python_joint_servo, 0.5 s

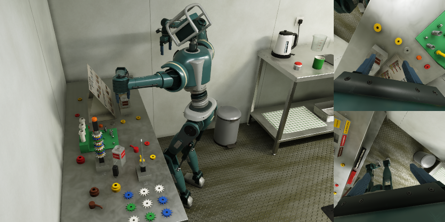R joints 128 59 -101 121 -62 99 -118, 345 -233 353, 0 0 -100, 0 -100 0, 110. L joints 104 60 -112 118 -91 75 38, 408 251 163, 5 -2 -100, 32 95 0, 74. Torso joints 427. Base. Camera -648 1525 1157, 41 -72 -56, -87 -49 0
right.servo_j([2.236, 1.034, -1.771, 2.111, -1.089, 1.720, -2.062])
right.gripper.move(0.110)
left.servo_j([1.809, 1.045, -1.962, 2.055, -1.586, 1.309, 0.662])
left.gripper.move(0.074)
torso.move(0.427)
base.move(0.000, 0.000, 0.000)

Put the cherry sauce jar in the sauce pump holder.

right.servo_j([2.236, 1.034, -1.771, 2.112, -1.090, 1.720, -2.061])
left.servo_j([1.836, 1.500, -1.970, 2.255, -1.736, 1.396, 1.022])
